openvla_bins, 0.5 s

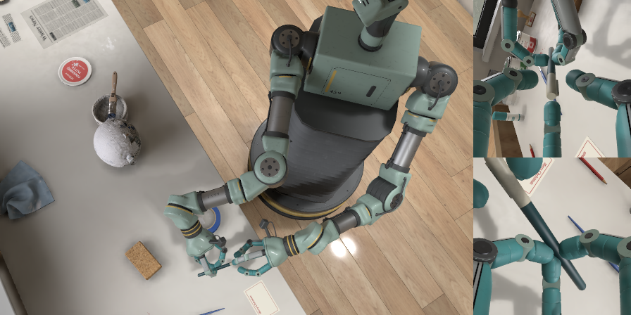R -63 340 1368, 41 82 39, -80 53 -28, 4, tips 0 -8 132, 14 8 132, -6 2 132. L 8 311 1345, -92 34 21, -8 -67 74, 32, tips 0 24 147, 21 -12 146, -21 -12 146. Camera 1493, 4 -35 -94

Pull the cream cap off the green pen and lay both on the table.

128 128 128 128 128 128 0 128 128 128 128 128 128 128 128 128 128 128 128 128 128 128 29 128 120 128 123 131 127 133 131 128
